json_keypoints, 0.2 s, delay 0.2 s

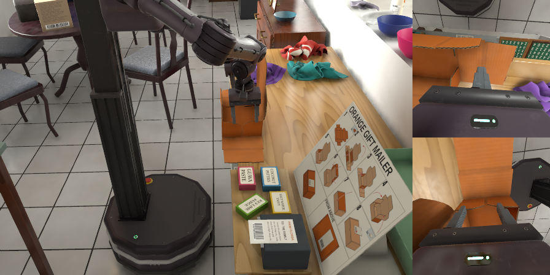R 402 -120 822, 5 1 -100, -100 0 -5, 71. L 373 188 796, 15 -8 -99, 2 100 -8, 0. Base. Camera 313 -1296 1560, -4 82 -57, 100 2 -4
{"right": {"points": [396.8, -120.7, 941.4, 448.1, -120.0, 823.7, 356.8, -120.0, 819.4]}, "left": {"points": [355.0, 198.3, 914.2, 373.4, 198.4, 795.2, 373.0, 178.4, 796.8]}, "base": [0.0, 0.0, 0.000]}

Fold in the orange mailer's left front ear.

{"right": {"points": [395.0, -121.0, 933.2, 445.3, -120.3, 814.8, 352.8, -120.6, 811.7]}, "left": {"points": [286.9, 217.2, 913.8, 293.7, 221.5, 793.6, 293.6, 201.5, 794.6]}, "base": [-0.1, 0.1, 0.000]}
